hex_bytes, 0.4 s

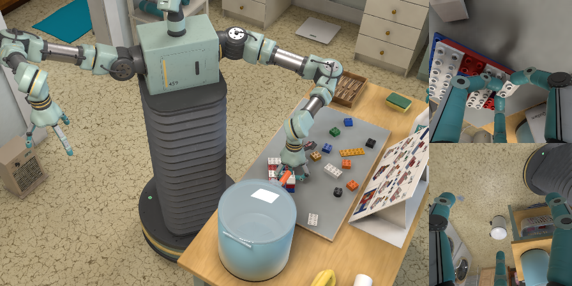R -525 1087 1049, 0 100 0, 96 0 28, 142, tips 0 -82 147, 71 41 147, -71 41 147. L 267 1378 1123, 2 100 -9, 85 -6 -53, 20, tips 0 25 132, 4 -3 132, -21 -14 132. Base. Camera 1426, -1 73 69, 100 1 0

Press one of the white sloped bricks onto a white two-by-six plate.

8047FC8008008008000008008008008008008008008008008097FE8387F77F67FDF57800800800800800800800800800800800800
